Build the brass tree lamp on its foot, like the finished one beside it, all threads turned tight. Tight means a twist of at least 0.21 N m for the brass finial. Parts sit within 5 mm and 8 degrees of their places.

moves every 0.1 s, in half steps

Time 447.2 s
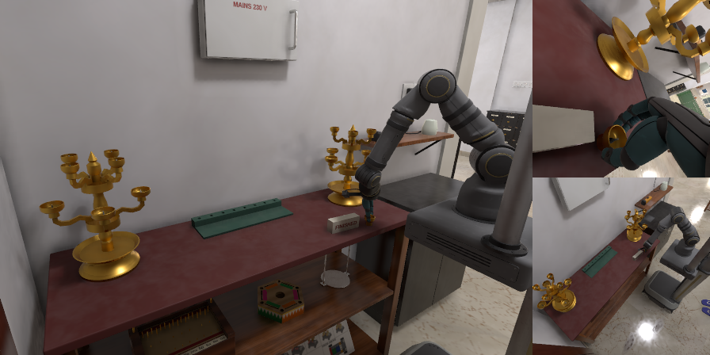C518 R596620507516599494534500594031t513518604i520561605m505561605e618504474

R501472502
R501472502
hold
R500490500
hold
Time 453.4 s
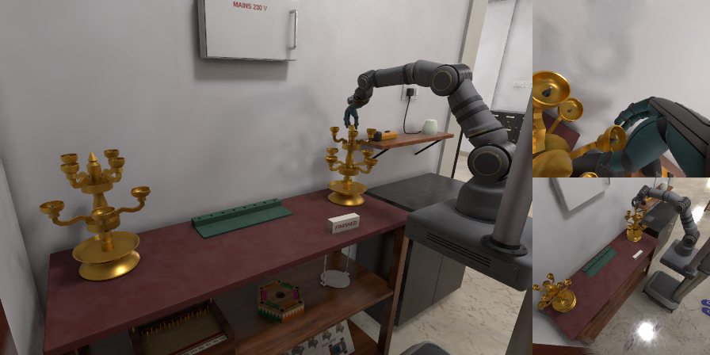C518 R594550583514599503471502596042t513512604i521566605m506567606e637500490

R500484500
R500474500i500503500
R500470500
R501476502
hold
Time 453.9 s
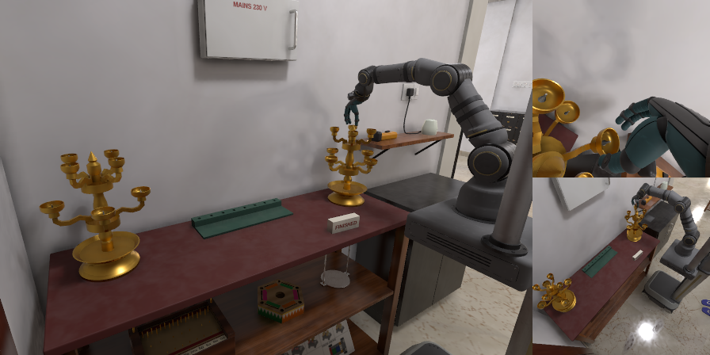C518 R594545583514599503471502596047t513509604i520569605m506570606e637500491

hold
R502498499
hold
hold
R508486487
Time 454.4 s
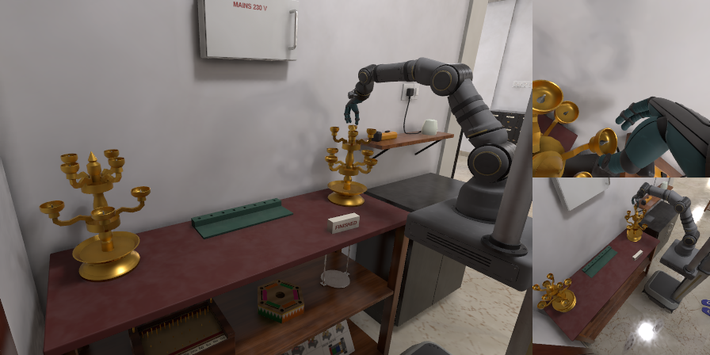C518 R594545583514599503471502596047t513509604i520569605m506570606e637500490

R519470470500502500500
R538450438500506500500
R553440414500508500500
R562434404500504500500
R561438407500496500500
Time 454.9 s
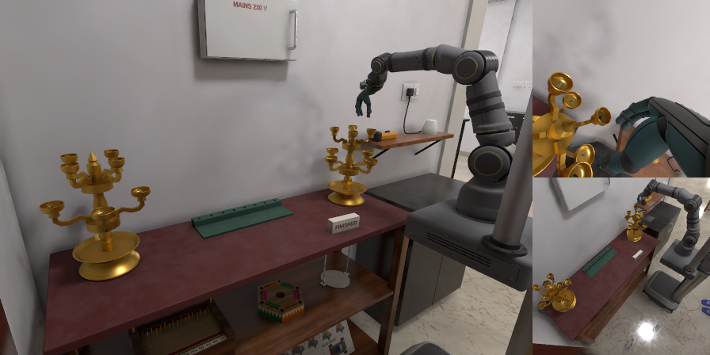C518 R603534569514599503473501596048t513509604i520569605m506570606e645492478

R549452428
R535466450
R519482474
R509492489497498499500
hold
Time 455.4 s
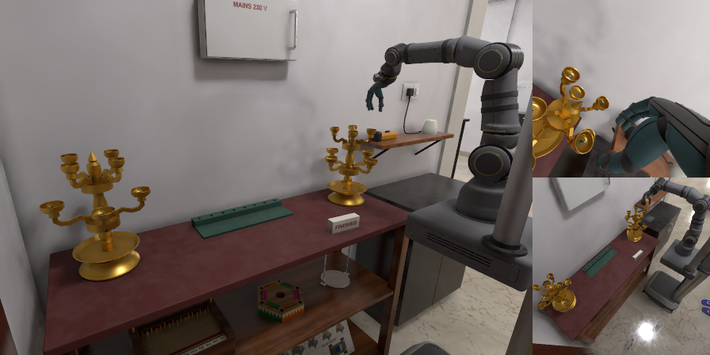C518 R608528560514599503471501596048t513509604i520569605m506570606e653488468

hold
R501500502500500500500
hold
hold
hold
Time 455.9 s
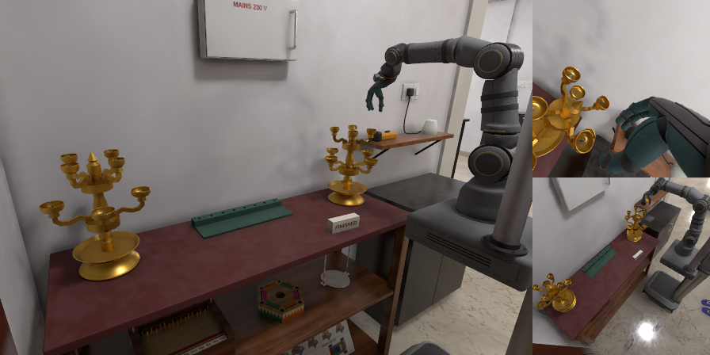C518 R608528560514599503471501596048t513509604i520569605m506570606e653488468

hold
hold
hold
hold
hold
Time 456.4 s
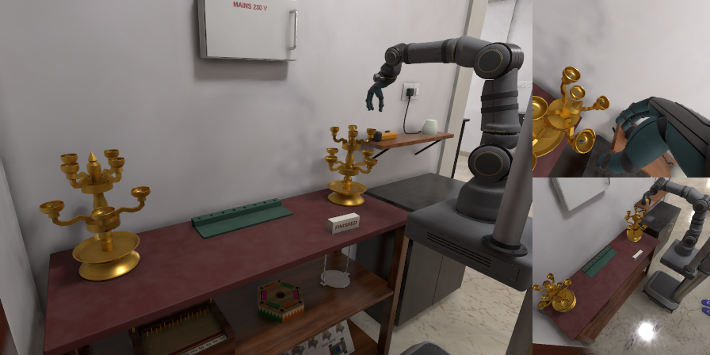C518 R608528560514599503471501596048t513509604i520569605m506570606e653488468

done
